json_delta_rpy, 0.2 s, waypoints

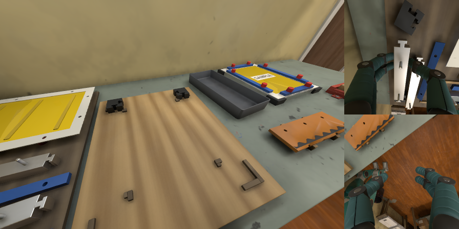R 333 -431 200, 0 0 -100, 1 -100 0, 59, tips 0 -39 146, 12 38 147, -12 38 147. L 119 642 59, -2 3 -100, 51 -86 -4, 24, tips 0 20 145, 12 -21 146, -12 -21 146. Base. Head 12 41. Camera 191 17 246, 74 15 -66, 20 -98 0

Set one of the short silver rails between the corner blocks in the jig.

{"right": {"position": {"x": 0.1, "y": 0.6, "z": -0.2}, "rotation": {"roll": 0.2, "pitch": 0.1, "yaw": 0.0}, "thumb": {"thumb_x": 0.0, "thumb_y": -1.2, "thumb_z": 0.0}, "index": {"index_x": 0.0, "index_y": 0.7, "index_z": -0.1}, "middle": {"middle_x": 0.0, "middle_y": 0.7, "middle_z": -0.1}}, "left": {"position": {"x": 27.6, "y": -35.2, "z": 20.0}, "rotation": {"roll": 0.0, "pitch": 0.0, "yaw": -5.5}, "grip": 0.07, "thumb": {"thumb_x": 0.0, "thumb_y": -26.9, "thumb_z": -13.0}, "index": {"index_x": 0.0, "index_y": 23.0, "index_z": -9.0}, "middle": {"middle_x": 0.0, "middle_y": 21.1, "middle_z": -8.1}}, "base": {"forward": -0.3, "left": 0.4, "turn_left": 0.0}, "head": {"pan": 0.1, "tilt": -1.0}}
